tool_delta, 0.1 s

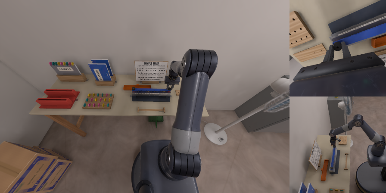R 214 615 568, 0 100 1, -100 0 9, 27. Base. Head 0 52. Camera 723, 0 79 61, 100 0 0

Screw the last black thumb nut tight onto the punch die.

R502500500500501553491 B500500500 E499500
